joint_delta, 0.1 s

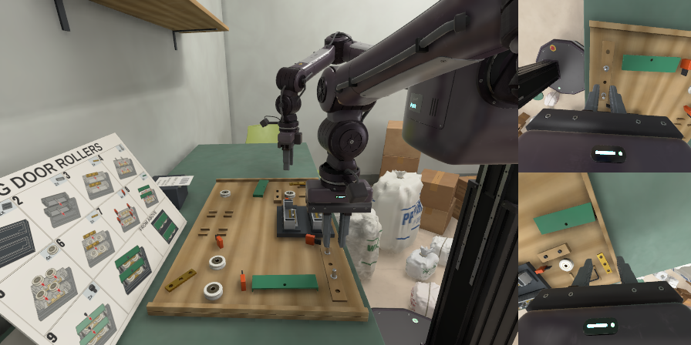R joints 118 56 -128 115 -70 7 -20, 425 -268 903, 0 0 -100, -26 -97 0, 45. L joints 111 48 -118 131 -72 2 80, 352 176 902, 0 0 -100, 100 0 0, 18. Torso joints 708. Base. Camera 459 624 1221, 7 -93 -36, -100 -7 -4

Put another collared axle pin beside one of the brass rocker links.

R499499500498500500499500 L493543478496500477451500
